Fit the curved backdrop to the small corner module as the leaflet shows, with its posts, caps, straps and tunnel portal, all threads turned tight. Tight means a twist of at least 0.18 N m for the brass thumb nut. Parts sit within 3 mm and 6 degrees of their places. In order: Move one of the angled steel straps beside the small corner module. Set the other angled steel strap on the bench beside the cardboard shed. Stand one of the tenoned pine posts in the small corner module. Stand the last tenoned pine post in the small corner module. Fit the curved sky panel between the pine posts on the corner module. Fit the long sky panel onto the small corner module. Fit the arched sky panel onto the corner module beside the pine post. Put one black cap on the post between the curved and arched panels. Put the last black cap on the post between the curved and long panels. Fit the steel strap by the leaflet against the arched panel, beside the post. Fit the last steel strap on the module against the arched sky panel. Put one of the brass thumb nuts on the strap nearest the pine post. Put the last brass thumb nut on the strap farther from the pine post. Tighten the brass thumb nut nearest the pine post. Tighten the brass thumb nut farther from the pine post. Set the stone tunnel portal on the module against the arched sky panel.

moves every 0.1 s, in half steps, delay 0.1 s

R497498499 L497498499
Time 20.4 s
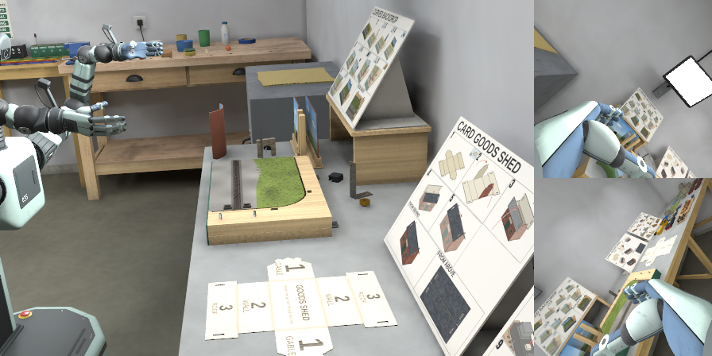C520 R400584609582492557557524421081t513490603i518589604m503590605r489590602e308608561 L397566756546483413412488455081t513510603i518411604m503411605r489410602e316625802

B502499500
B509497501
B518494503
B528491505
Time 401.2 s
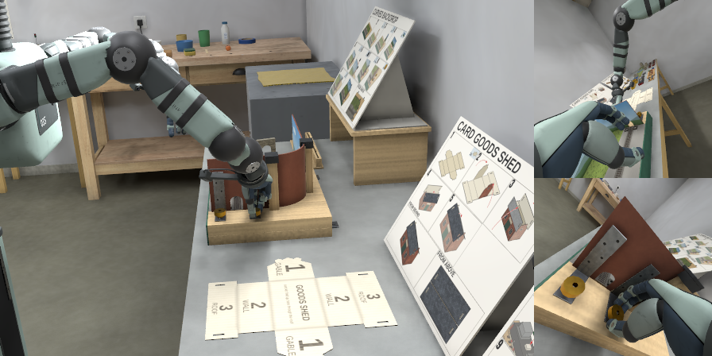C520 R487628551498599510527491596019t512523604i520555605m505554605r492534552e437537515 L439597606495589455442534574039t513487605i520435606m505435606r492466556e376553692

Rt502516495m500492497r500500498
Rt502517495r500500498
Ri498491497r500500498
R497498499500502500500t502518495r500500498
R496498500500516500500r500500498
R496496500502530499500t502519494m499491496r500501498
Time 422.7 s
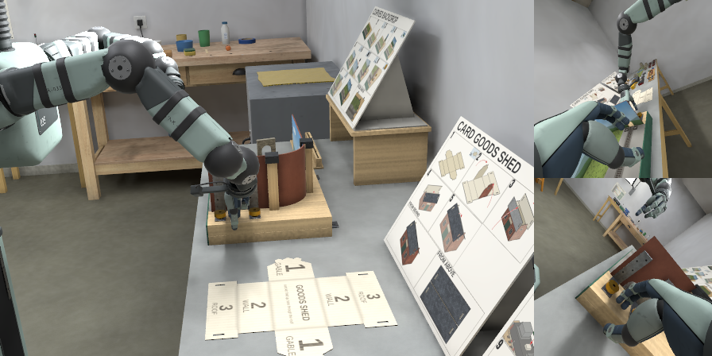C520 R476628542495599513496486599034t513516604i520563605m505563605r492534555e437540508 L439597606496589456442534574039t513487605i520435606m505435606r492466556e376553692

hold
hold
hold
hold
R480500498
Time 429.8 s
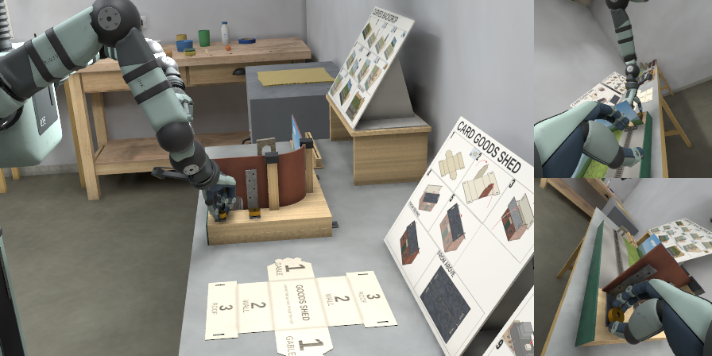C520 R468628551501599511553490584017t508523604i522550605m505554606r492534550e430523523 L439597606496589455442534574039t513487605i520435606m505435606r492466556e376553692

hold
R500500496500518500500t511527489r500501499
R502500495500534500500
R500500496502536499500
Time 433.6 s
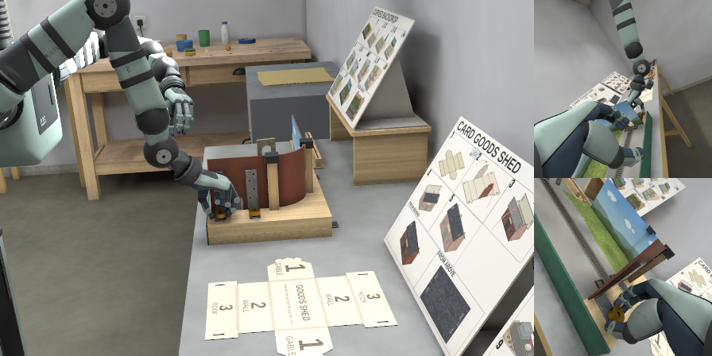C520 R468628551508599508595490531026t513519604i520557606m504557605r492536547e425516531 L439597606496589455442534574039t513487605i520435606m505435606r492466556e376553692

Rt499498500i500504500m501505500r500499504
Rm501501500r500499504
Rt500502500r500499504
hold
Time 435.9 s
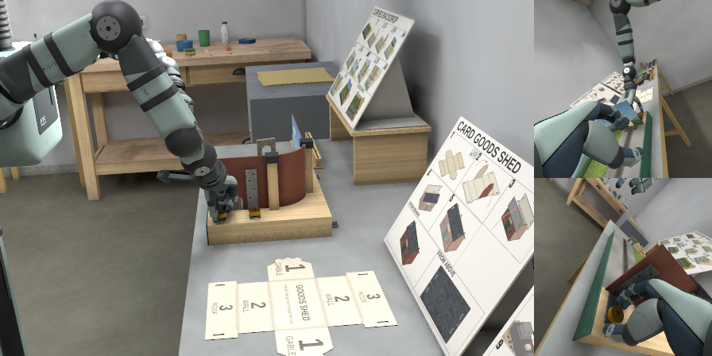C520 R468628551498599511529490595034t513516604i520562606m505563605r492534555e433526514 L439598606496589456442534574039t513487605i520435606m505435606r492466556e376553692

hold
hold
R500498500t500501500i500498500m500498500
R500498500500502500500t500505500i500494500m500495500
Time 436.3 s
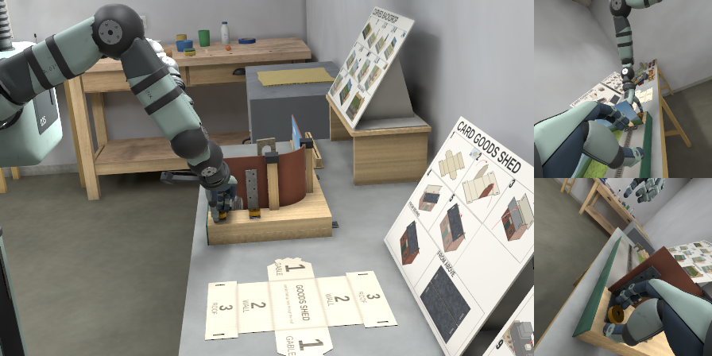C520 R468628551498599511527490596034t513516604i520562606m505563605r492534555e433526514 L439597606496589455442534574039t513487605i520435606m505435606r492466556e376553692

hold
Ri500494500m500495500
Rt500504500i500494500m500495500
Rt500499500i500494500m500495500
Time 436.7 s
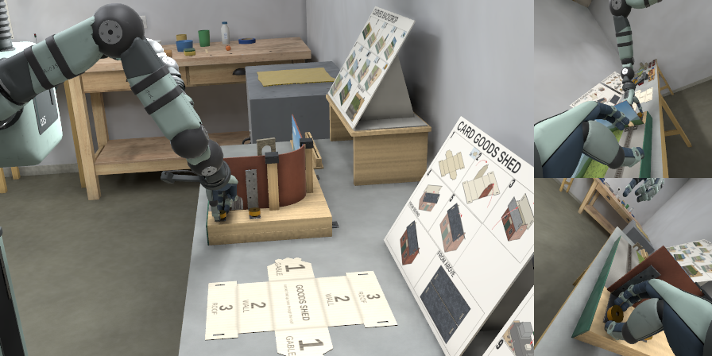C520 R468628551498599511527490596024t513520604i520556606m505557605r492534555e433526515 L439597606495589455442534574039t513487605i520435606m505435606r492466556e376553692

Rm500495500
Ri500499499m500495500
Rt500506499i499495499m500498499
Rt501517496i498490497m500494497r500500498
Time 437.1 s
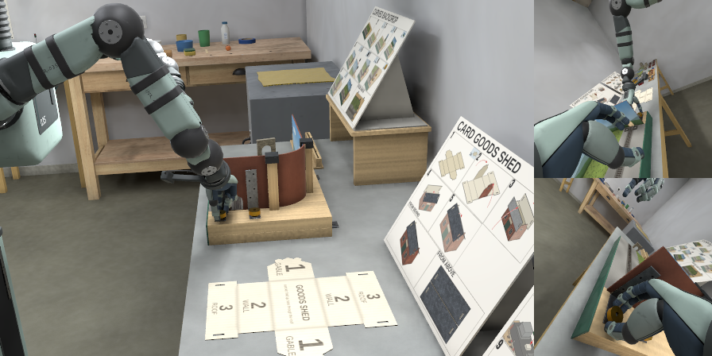C520 R468628551498599511527490596022t513519604i520553606m505553606r492534555e433526515 L439598606495589455442534574039t513487605i520435606m505435606r492466556e376553692

Rt502522493i498488496m500492495
R499498498502502499500t502520494m500491496r500500497
R499498498500514500500t502520494i498488496m500490496
R497498499500528500500r500500498
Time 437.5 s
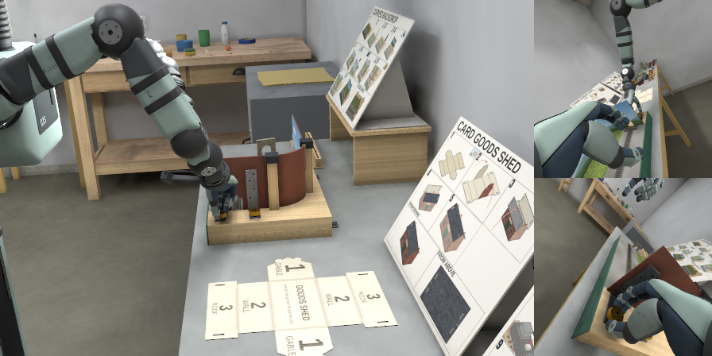C520 R468628551498599511532490594018t512522604i521552606m505553605r492534552e432525515 L439597606495589456442534574039t513487605i520435606m505435606r492466556e376553692

R497498497499534498500r500500498
R498498496500532500500t504521494i497488496r500500498
R498498496500520500500t506524492i497487495m499488494r500500498
Rt508526490i497485494m499486493r500500498
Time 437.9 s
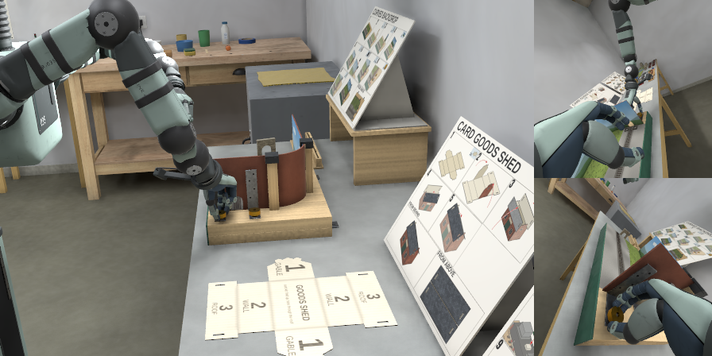C520 R468628551501599511551490586018t509522604i521551606m506553605r492534550e431522516 L439597606496589455442534574039t513487605i520435606m505435606r492466556e376553692

Rt508527490r500500498
Rr500501498
R498498496502502499500t508527490
R498500496502516499500
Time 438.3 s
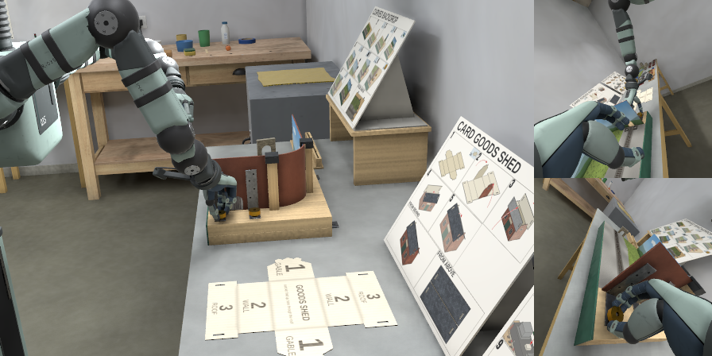C520 R468628551501599511551490585017t510522604i522551606m506553605r492535548e431522516 L439598606495589455442534574039t513487605i520435606m505435606r492466556e376553692

R500500496500530500500
R498500496500534500500t509527490i495485494r499501499
R498500496500532500500
R498500496500520500500
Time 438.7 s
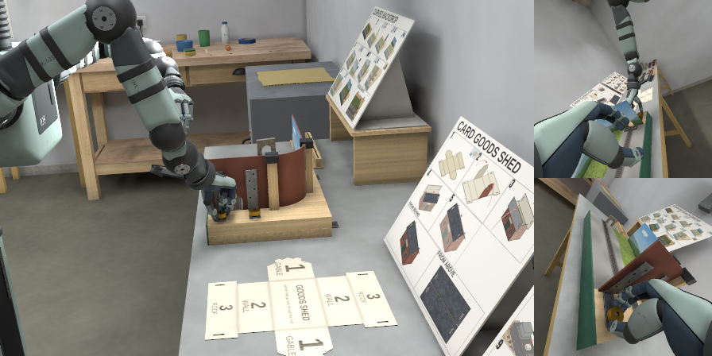C520 R468628551503599511569490571018t510522604i521552606m506553605r491536547e429520518 L439597606496589455442534574039t513487605i520435606m505435606r492466556e376553692

Rt510528489i497484493
hold
hold
R497500497500516500500
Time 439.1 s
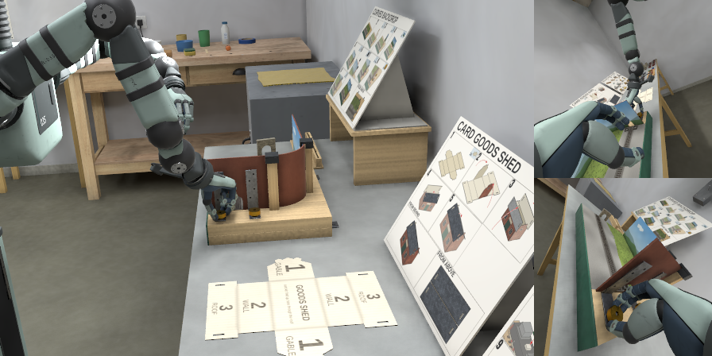C520 R468628550504599510571490569017t512522604i522552606m506552605r491536547e429519518 L439598606495589456442534574039t513487605i520435606m505435606r492466556e376553692

R495500498500530500500
R494498500500534500500i495482493m498488495
R494498500502532499500
R496498500502520499500t511527490
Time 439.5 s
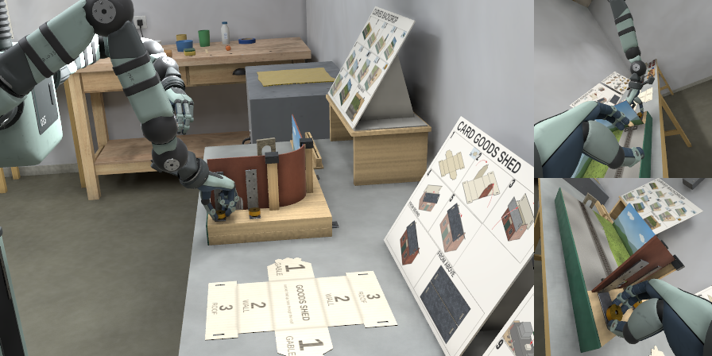C520 R468628550506599509585490551016t509523604i522552606m504551605r491536547e427517523 L439598606495589455442534574039t513487605i520435606m505435606r492466556e376553692

hold
Rt513526489i495481492m501489495
R498498501500502500500
R496498502
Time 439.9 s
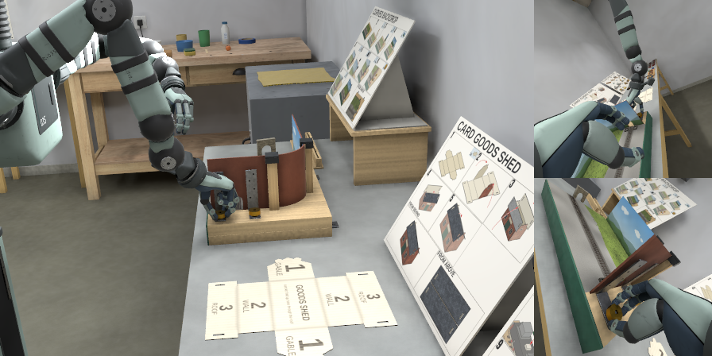C520 R468628550507599509587490548014t511524604i525552606m505549604r491536547e427517524 L439597605495589456442534574039t513487605i520435606m505435606r492466556e376553692

Rt512526489i491480491m500492496
Rt509520493i491484493m500494497
Rt503507499i496495499m500498499
R495500504t500499500i501500500m500501500
Ri503499500
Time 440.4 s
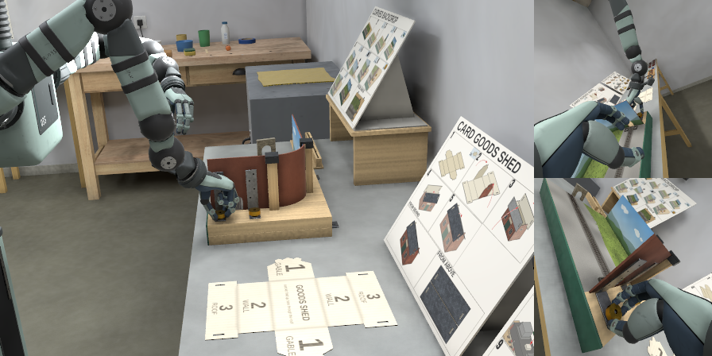C520 R468628550507599509587490548017t510523604i523553606m505550605r491536547e427517524 L439597606495589456442534574039t513487605i520435606m505435606r492466556e376553692

Rt501500500i502500500
Rt501500500i501501500m500500499
Rt501498499i501503499m500502499
Rt502495500i499508499m500507500r500499502
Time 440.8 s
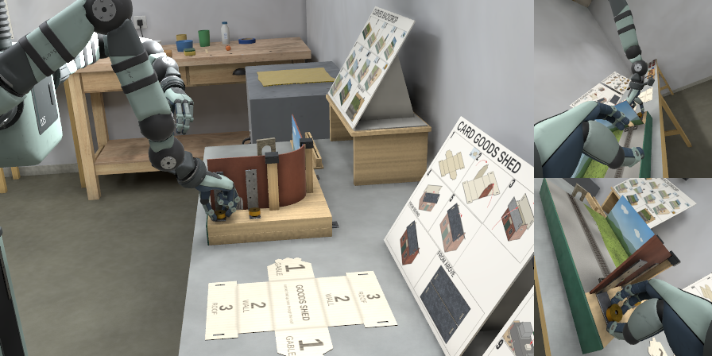C520 R468628550507599509587490548021t510520604i526554606m505553604r491536547e427517524 L439597606496589455442534574039t513487605i520435606m505435606r492466556e376553692

Rt503492500i498510499m500512500r500499504
Rt502494501i496507500m501511501
Rt501498500m501505500r501499505
R498498496t500501500i496501500r501499504
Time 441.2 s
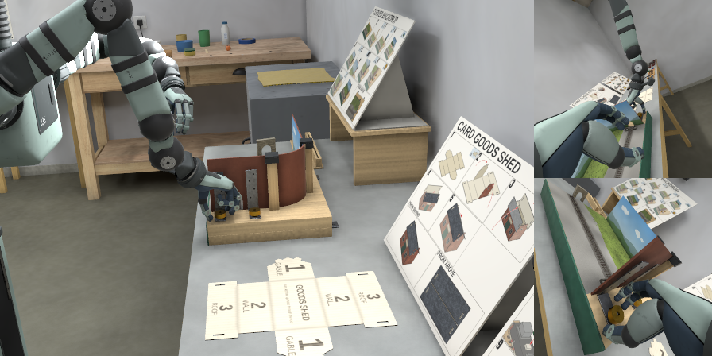C520 R468628551507599509587490548037t512514604i523563605m505564605r491535551e427517525 L439597606496589455442534574039t513487605i520435606m505435606r492466556e376553692

Rt500502500i497500500m500499500r501499504
hold
hold
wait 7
R497498499500470500500
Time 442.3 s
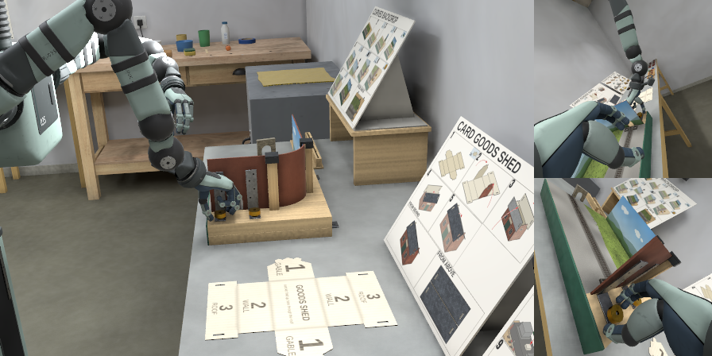C520 R468628550507599509587490548035t513516604i520563605m505563605r492534555e427517524 L439597606496589455442534574039t513487605i520435606m505435606r492466556e376553692

R498498501500440500500
R498498496500432500500
R500500496500430500500
R499498498502432499500
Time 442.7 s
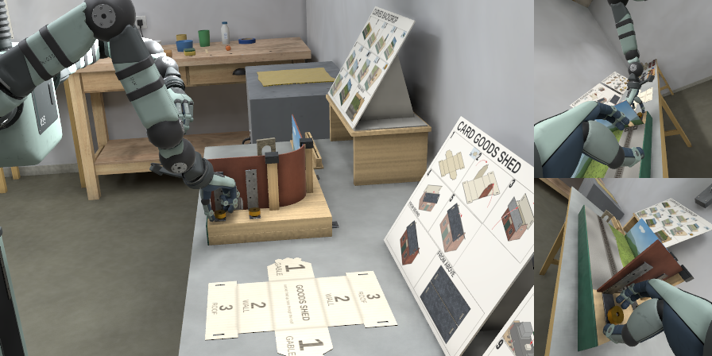C520 R468628551502599510560490579035t513516604i520563605m505563605r492534555e431522516 L439597605496589456442534574039t513487605i520435606m505435606r492466556e376553692

R497498499500438500500
R497500499500462500500
hold
R496498500500498500500
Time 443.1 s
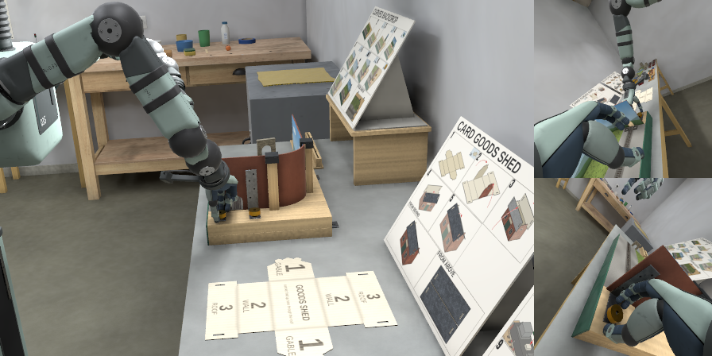C520 R468628551498599511528490596035t513516604i520562605m505563605r492534555e433526514 L439598606495589455442534574039t513487605i520435606m505435606r492466556e376553692

hold
R497498499t500501500i500499500m500499500
Rt500505500i500495500m500496500
R500498500501500502500
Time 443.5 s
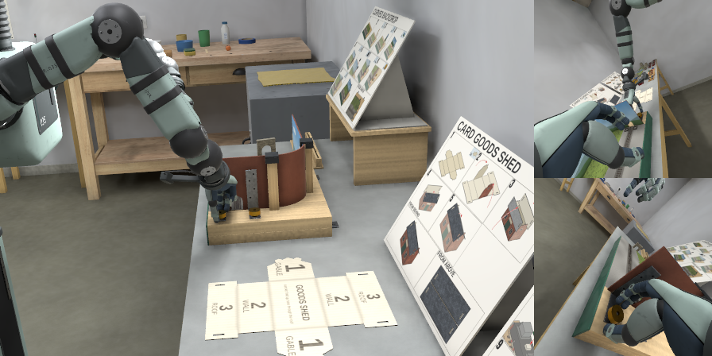C520 R468628551498599510527490596033t513517604i520561605m505562605r492534555e433526514 L439597606496589455442534574039t513487605i520435606m505435606r492466556e376553692

Ri500495500m500496500
Rt500504500i500495500m500496500
Rt500499500i500495500m500496500
Ri500495500m500496500
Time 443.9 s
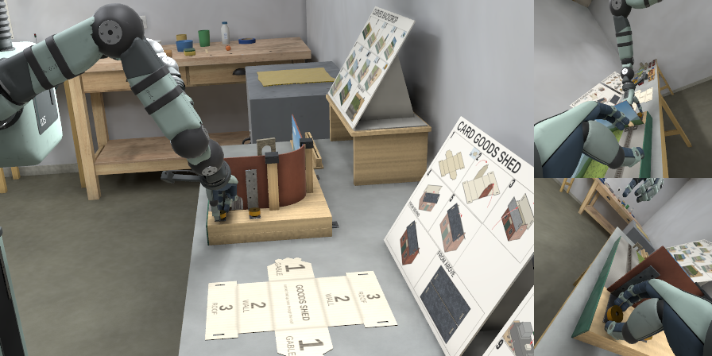C520 R468628551498599511527490596024t513520605i520555605m505557605r492534555e433526514 L439597606496589455442534574039t513487605i520435606m505435606r492466556e376553692

Ri499500500m500496500
Rm500496500
Ri500501500m500496500
Rt500506499i500496499m500498499
Rt501515497i499492498m500495498r500500498
R497500497500502500500t501514497i499492498
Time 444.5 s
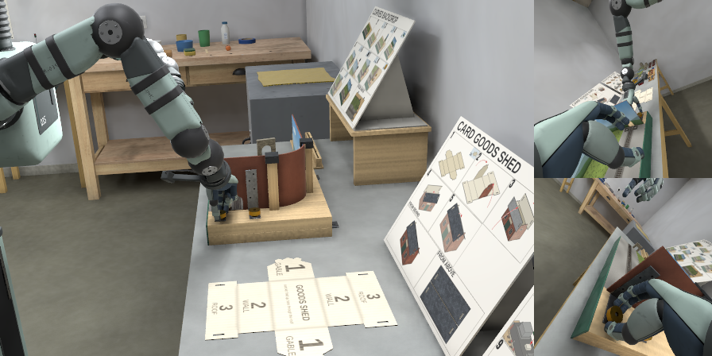C520 R468628551498599511527490596021t513520604i520554605m505554605r492534555e433526514 L439598606496589455442534574039t513487605i520435606m505435606r492466556e376553692

R497498497500514500500t501515496i499492498m499493497r500500497
R497498497500526500500t501517495i499490497m499492496
R497500497499534498500t502518495m499491496r500500498
R497498499499534498500t502519494i498488496m500490496r500500498
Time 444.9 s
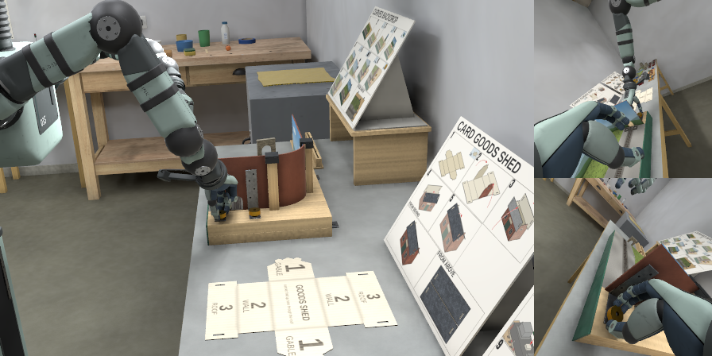C520 R468628551500599511543491590018t511522604i520553605m505553605r492534552e431523515 L439598606495589455442534574039t513487605i520435606m505435606r492466556e376553692

R498498496500534500500r500500498
R498500496502532499500t505520494m500490496r500500498
R498498496502520499500t507522493i498487496m500488495r500500498
Rt508525491i497486495m499486494r500501498
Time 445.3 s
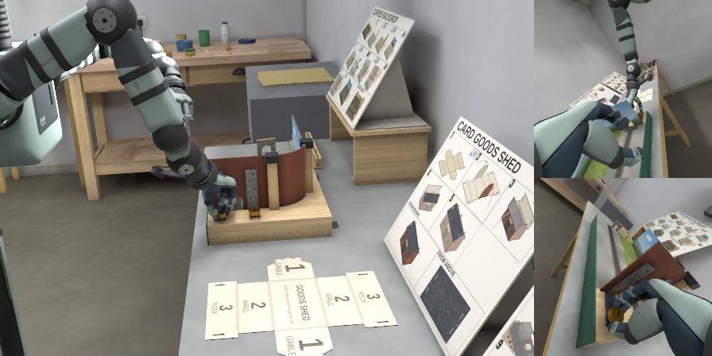C520 R468628551502599511560490579018t508522604i520552605m505553605r492534550e430521516 L439597606496589455442534574039t513487605i520435606m505435606r492466556e376553692

Rt509526490
hold
R498500496499502498500t510526490i497486494r499501499
R500500496497512499500
R500500496498524501500
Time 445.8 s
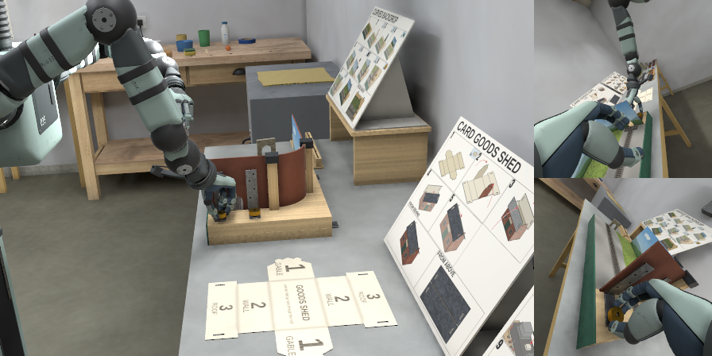C520 R468628551503599511563490577017t509523604i520552605m504553605r492535548e430520517 L439597606496589455442534574039t513487605i520435606m505435606r492466556e376553692

R500500496500528500500
R500500496500524500500
R500500496500516500500t511526490i497485494r500501499
hold
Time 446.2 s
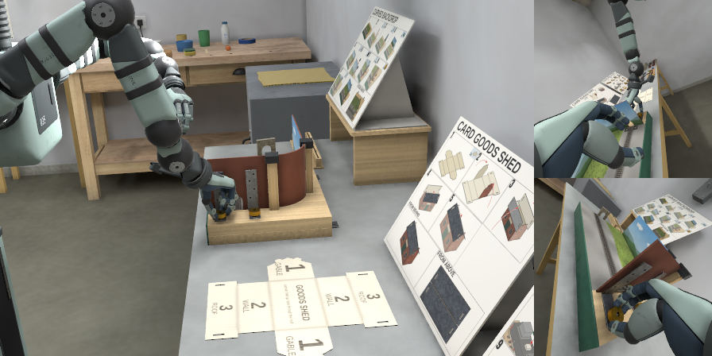C520 R468628551504599510575490566017t508523604i521552605m504553605r491536547e429519520 L439597606496589455442534574039t513487605i520435606m505435606r492466556e376553692

hold
hold
R500500496502512499500t512526490i495485494
R500500496502524499500
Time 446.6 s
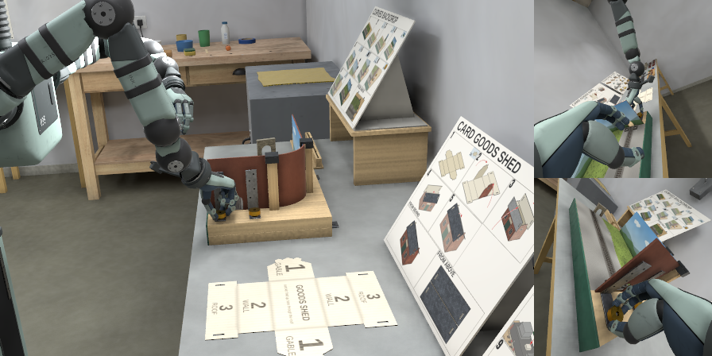C520 R468628551505599510578490562016t509523604i522552605m504552605r491537546e428518520 L439597606495589455442534574039t513487605i520435606m505435606r492466556e376553692

R500500496499526498500t512526489i495483493
R496500500500524500500m501492496
R494500502500516500500
Rt508525490m501500500
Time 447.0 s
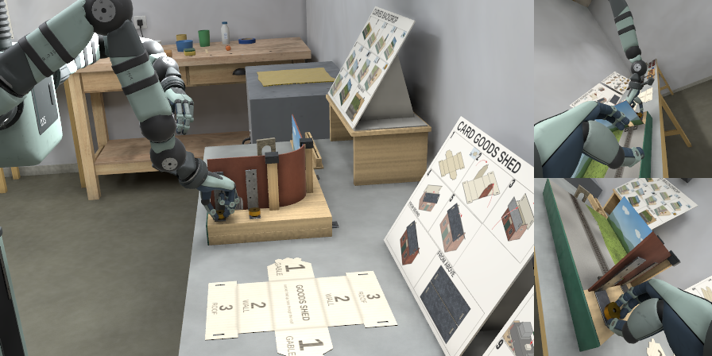C520 R469628549507599508587490548012t513524603i518554606m505545602r491537546e427517524 L439598605495589456442534574039t513487605i520435606m505435606r492466556e376553692

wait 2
Rt504513496i500490497
Rt501500500i500499500
Rt500499500i500501500m500501500
hold
Rt501500500i499501500
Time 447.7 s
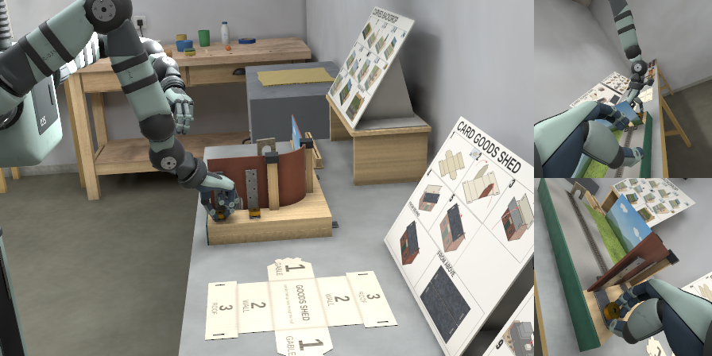C520 R469628549507599508587489547016t512522604i519555606m505546602r491537546e427517524 L439597605495589456442534574039t513487605i520435606m505435606r492466556e376553692

Rt501500500m500502500
Rt501496500i499505500m500507501
Rt501492500i501508499m500516502r500499504
Rt501491500i501506499m501519502r500497505
Rt501494500i502503499m501514502r500499505
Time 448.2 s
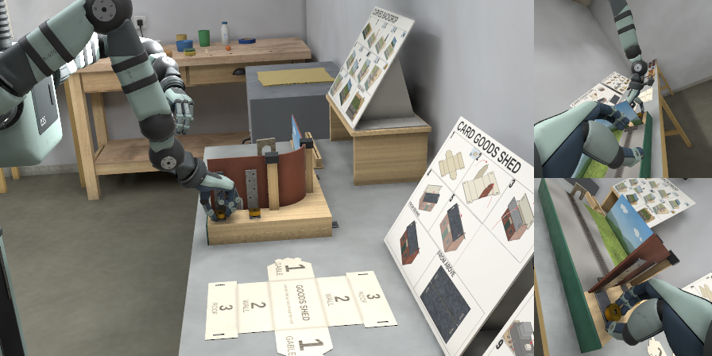C520 R468628550507599509587490548029t513517604i518561606m505556603r491536548e427517525 L439597606496589455442534574039t513487605i520435606m505435606r492466556e376553692

Rt500500501m500504501r500499505
Ri501500500m500498501r500499504
hold
hold
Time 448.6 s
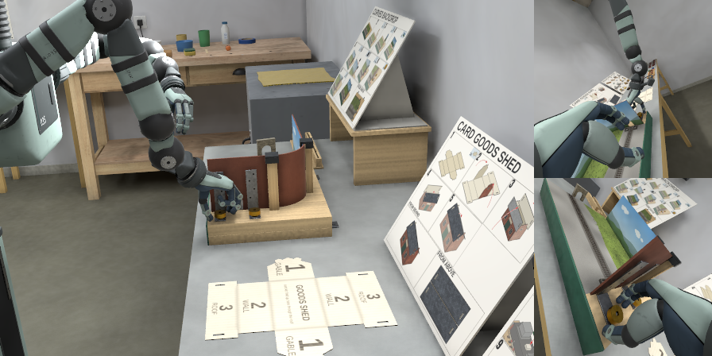C520 R468628550507599509587490548036t513515605i520563605m505564605r491534554e427517524 L439597606496589455442534574039t513487605i520435606m505435606r492466556e376553692

Rr500500501
hold
hold
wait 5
R497498499501470502500
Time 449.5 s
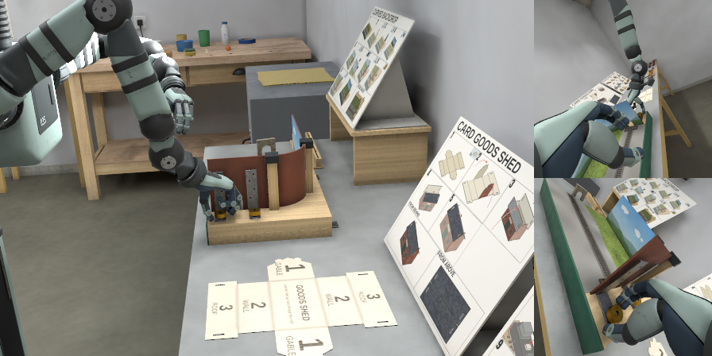C520 R468628550507599509587490548035t513515605i520563605m505562605r491534555e427517524 L439597606495589455442534574039t513487605i520435606m505435606r492466556e376553692

R496496500501440502500
R498498496502430499500
R498500496502430499500
R497498499500432500500
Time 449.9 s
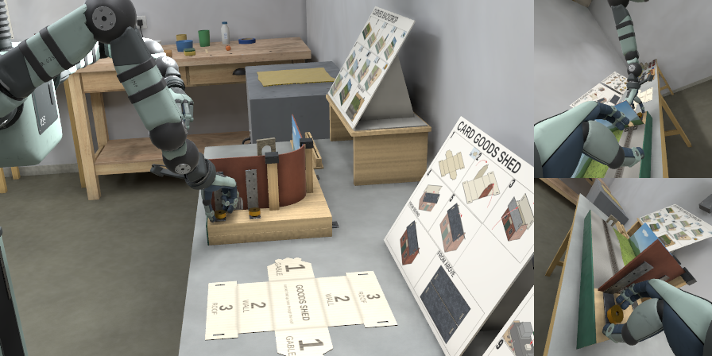C520 R468628551501599511554490583035t513515605i520563605m505562605r491534555e431522516 L439597605495589456442534574039t513487605i520435606m505435606r492466556e376553692

R498498501500438500500
R497500499500462500500
hold
R497498499500498500500
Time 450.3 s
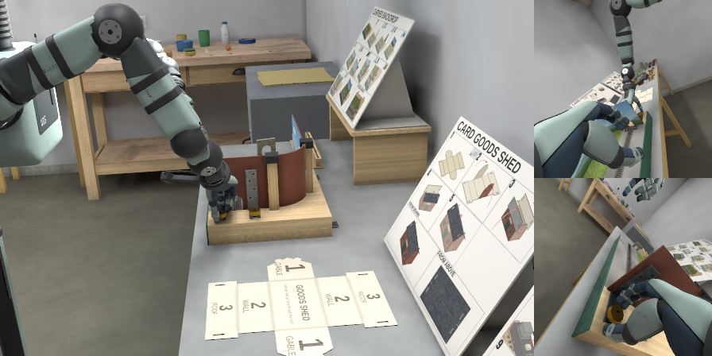C520 R468628551498599510527490596034t513515605i520562605m505562605r491534555e433526514 L439598606495589456442534574039t513487605i520435606m505435606r492466556e376553692

R497498499
Rt500503499i500499500m500498500
R498498501t500506500i500496500m500495500
hold
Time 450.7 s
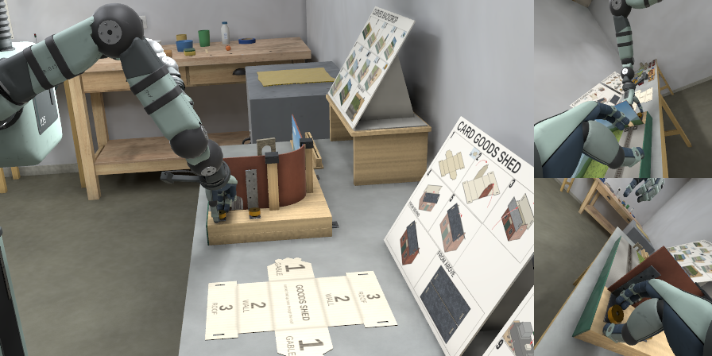C520 R468628551498599510527490596031t513518604i520561605m505561605r491534555e433526514 L439597606496589455442534574039t513487605i520435606m505435606r492466556e376553692

R500498500t500504500i500496500m500495500
Rt499500500i500496500m500495500
Ri500496500m500495500
Ri500496500m500495500
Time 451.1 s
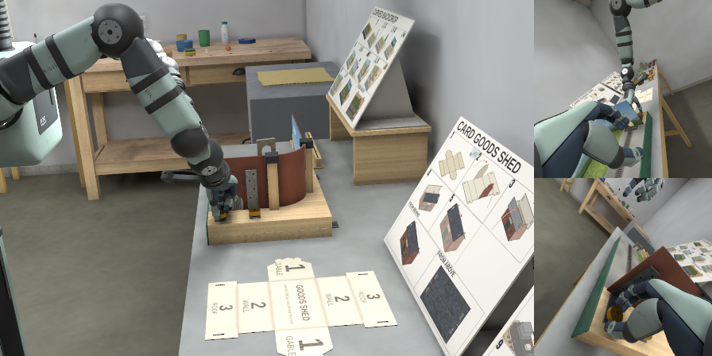C520 R468628551498599510527491596024t512519605i520556605m505555605r491534555e433526514 L439597606496589455442534574039t513487605i520435606m505435606r492466556e376553692

Ri500495500m500495500
Rt500501500i500495500m500500499
Rt500503499i500499500m500499499
Rt501515496i499496498m500494497r500500499
Rt503525492i498491496m499488495r501500497
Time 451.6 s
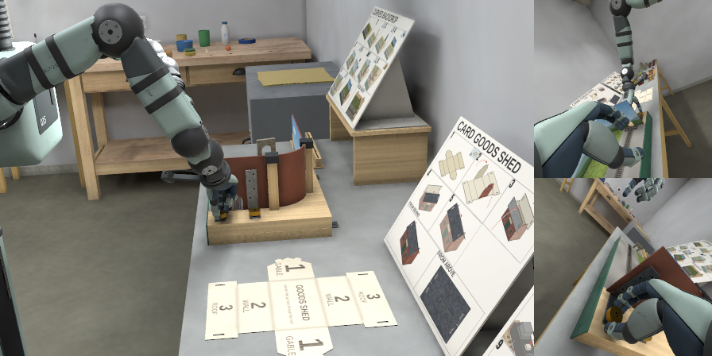C520 R468628551498599510527491596022t512519605i520553606m505553605r491534555e433526514 L439598606496589455442534574039t513487605i520435606m505435606r492466556e376553692

R497500497502502499500
R497498497502514499500i499489496
R497498499500528500500r500500498
R497498499500534500500t503523492r500500498
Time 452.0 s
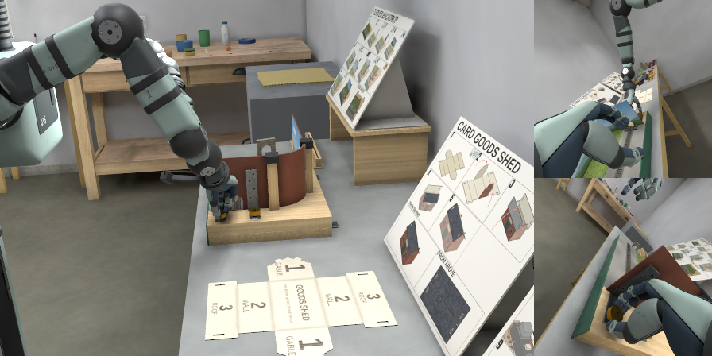C520 R468628551499599511534490593018t511522604i520553605m504552605r492534552e432524514 L439598606495589456442534574039t513487605i520435606m505435606r492466556e376553692

R495498498500534500500t504523492i498489496r500500498
R495498498500534500500t506526491i497487496m500488495r500500498
R497498499500532500500t508528489i497486495m500486493r500500498
R497498499500520500500t510528489m500485493r500500498
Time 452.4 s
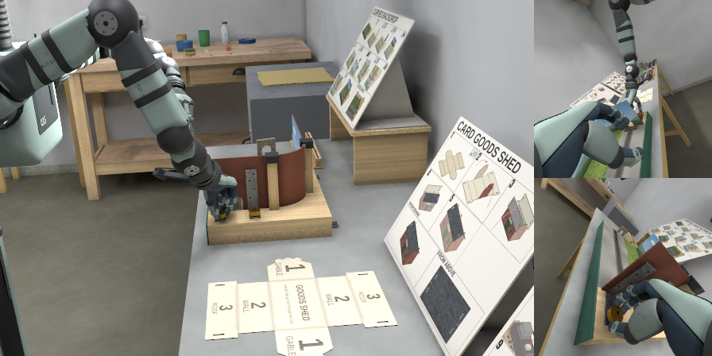C520 R468628551502599511557490581017t507523604i521552605m505552605r492534550e430521516 L439598606495589455442534574039t513487605i520435606m505435606r492466556e376553692

Rr500501498
Ri496486494
Rt512528488
R497498499500502500500
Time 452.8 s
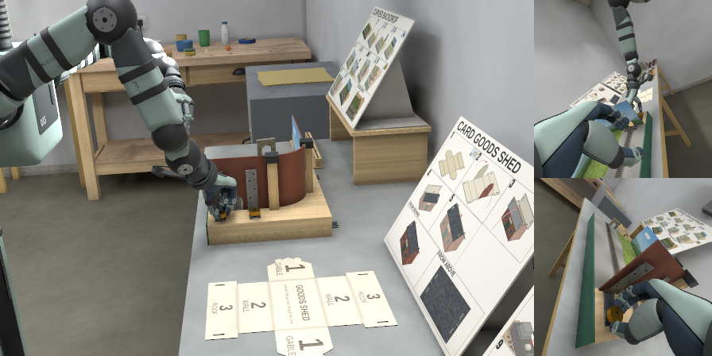C520 R468628551502599511561490578016t507523603i520552605m506552605r492535548e430521516 L439598606495589455442534574039t513487605i520435606m505435606r492466556e376553692

R495498498500516500500t513528488r499501499
R495498498502528499500
R495498498502520499500t515528488m499484492
R497498497500508500500
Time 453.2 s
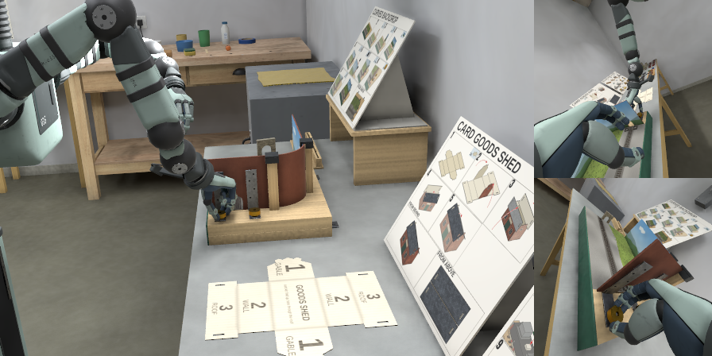C520 R468628551504599511571489570017t509523604i520553605m506553606r491536547e429519518 L439598606495589455442534574039t513487605i520435606m505435606r492466556e376553692

hold
hold
R496500500500516500500
R496500500500528500500
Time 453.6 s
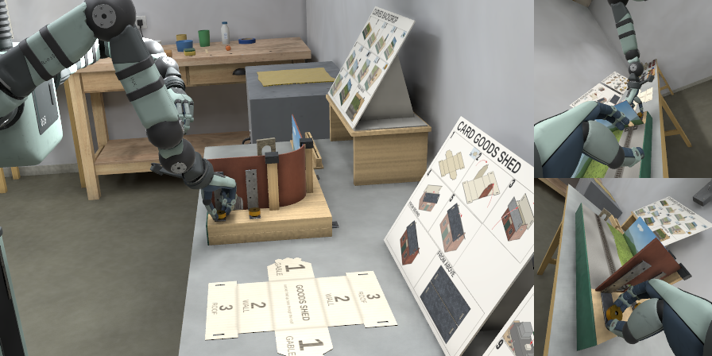C520 R468628550505599510574490566018t512523604i519553605m508552605r491536547e429519519 L439598605495589456442534574039t513487605i520435606m505435606r492466556e376553692

R494500500500520500500
hold
hold
hold
